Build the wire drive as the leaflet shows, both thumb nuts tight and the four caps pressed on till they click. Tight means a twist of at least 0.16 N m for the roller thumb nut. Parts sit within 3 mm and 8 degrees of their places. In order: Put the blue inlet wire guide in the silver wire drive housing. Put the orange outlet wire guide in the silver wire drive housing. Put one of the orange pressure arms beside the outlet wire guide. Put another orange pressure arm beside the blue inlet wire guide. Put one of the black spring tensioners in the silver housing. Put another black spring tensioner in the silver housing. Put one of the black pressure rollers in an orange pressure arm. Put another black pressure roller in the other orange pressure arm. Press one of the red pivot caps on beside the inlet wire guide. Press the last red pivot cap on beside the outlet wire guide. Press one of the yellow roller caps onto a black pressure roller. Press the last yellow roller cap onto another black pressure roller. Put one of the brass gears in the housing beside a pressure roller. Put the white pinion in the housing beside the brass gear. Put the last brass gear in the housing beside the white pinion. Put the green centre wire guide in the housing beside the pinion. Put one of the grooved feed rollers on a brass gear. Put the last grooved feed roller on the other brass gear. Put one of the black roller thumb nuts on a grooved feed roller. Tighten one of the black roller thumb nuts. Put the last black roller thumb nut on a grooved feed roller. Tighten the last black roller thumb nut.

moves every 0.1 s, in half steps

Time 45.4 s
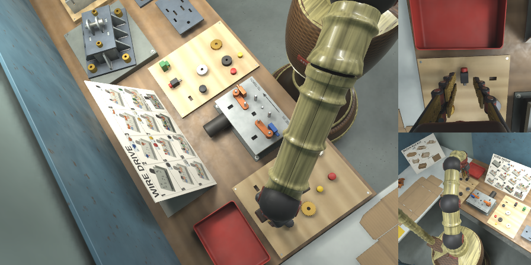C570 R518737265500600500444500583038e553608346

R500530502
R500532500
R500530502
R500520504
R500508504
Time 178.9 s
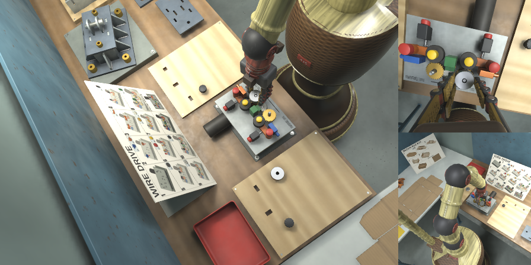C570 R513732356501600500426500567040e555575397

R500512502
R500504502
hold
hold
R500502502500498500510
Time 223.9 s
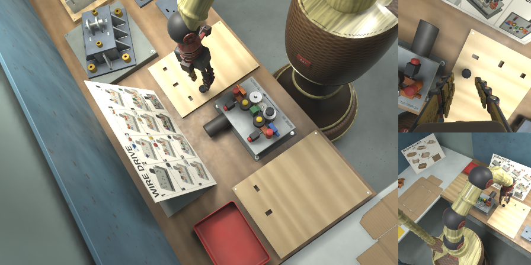C570 R468732371501600500410501544045e532583402

R493538507500484502500
R500516502
hold
hold
hold
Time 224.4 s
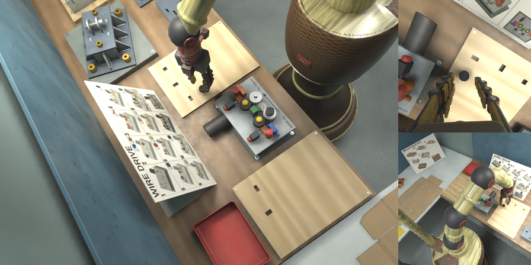C570 R467736372500600500409500541045e529586401

R502498500
hold
R502498500
R504498498
hold
hold
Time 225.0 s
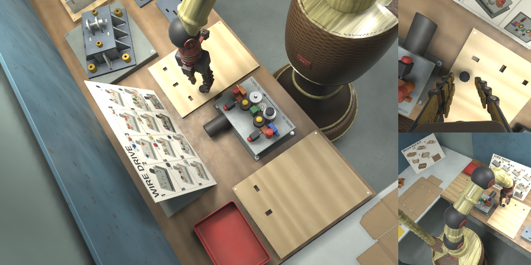C570 R468736371500600500409500541045e529587401

hold
R502504502
R502512502
R502526500
R502534500
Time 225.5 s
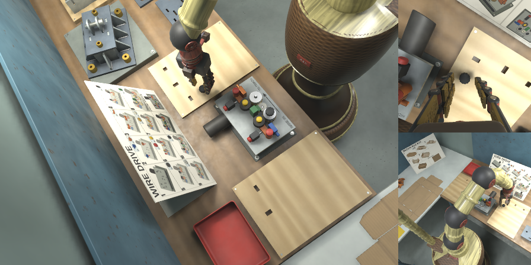C570 R468740371501600500409501541045e527588400

R502532500
R502520502
R502506502
hold
hold
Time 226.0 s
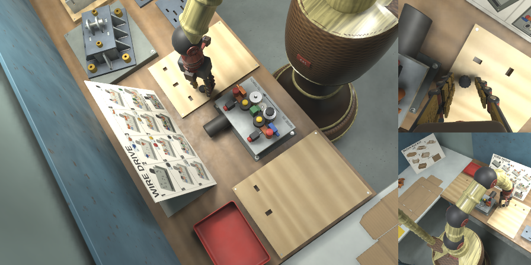C570 R468744371500600500409500541045e525591399

R502496500500500500472
hold
hold
hold
hold
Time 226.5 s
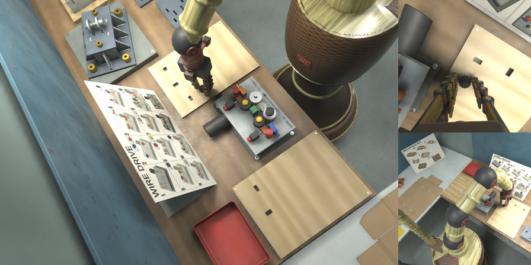C570 R468744371501600500409501541033e525591399

hold
hold
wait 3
R502496502500500500490
hold
hold
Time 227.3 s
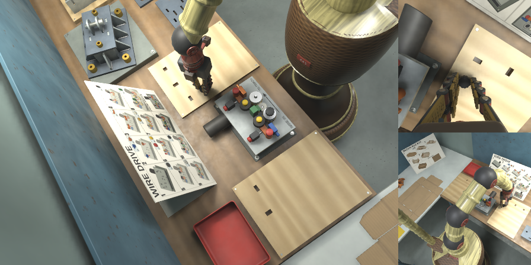C570 R468744371501600500409501541025e525591399

R502498500
hold
hold
hold
R502484502
R502466500500498500500
